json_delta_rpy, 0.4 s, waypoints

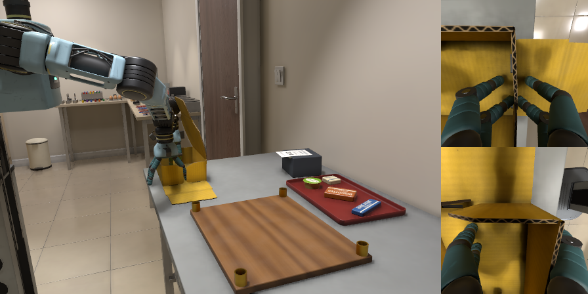R 434 12 15, -1 0 -100, -100 5 1, 112, tips 18 -66 131, 19 66 132, -19 66 131, -19 -66 131. L 498 186 24, 2 0 -100, 6 100 1, 31, tips 19 24 131, 19 -24 131, -19 -6 129, -19 8 130. Base. Camera 236 -1130 401, 32 92 -24, 94 -34 -4

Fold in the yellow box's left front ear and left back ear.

{"right": {"position": {"x": -0.7, "y": -1.7, "z": -8.3}, "rotation": {"roll": 0.1, "pitch": 2.9, "yaw": 0.1}, "grip": 0.90, "thumb": {"thumb_x": 0.0, "thumb_y": 4.2, "thumb_z": 1.1}, "index": {"index_x": 0.0, "index_y": -0.1, "index_z": -0.2}, "middle": {"middle_x": 0.0, "middle_y": 0.0, "middle_z": -1.0}, "ring": {"ring_x": 0.0, "ring_y": 7.2, "ring_z": 2.1}}, "left": {"position": {"x": -1.1, "y": -0.3, "z": -6.1}, "rotation": {"roll": -0.2, "pitch": 1.3, "yaw": 0.0}, "thumb": {"thumb_x": 0.0, "thumb_y": 0.2, "thumb_z": 0.1}, "index": {"index_x": 0.0, "index_y": 0.2, "index_z": 0.4}, "middle": {"middle_x": 0.0, "middle_y": 9.6, "middle_z": -4.7}, "ring": {"ring_x": 0.0, "ring_y": -9.7, "ring_z": -4.2}}, "base": {"forward": 0.1, "left": 0.0, "turn_left": 0.0}}
